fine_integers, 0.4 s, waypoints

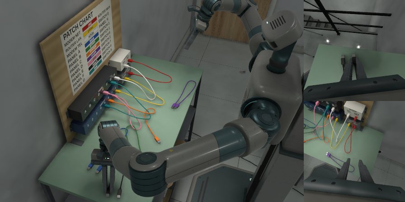R 471 -346 260, 36 10 -93, 25 -97 0, 34. L 563 458 17, -12 40 -91, 96 27 0, 14. Base. Camera 211 977 1054, 24 -70 -67, -94 -34 2
47108,-34566,25979,-30080,-3871,-5833,3381,56279,45824,1723,-16691,-22128,-3683,1385,0,0,0

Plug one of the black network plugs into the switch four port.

47101,-34581,25984,-30078,-3871,-5837,3381,57279,42567,6225,-18275,-21046,-4050,0,15,-2,2
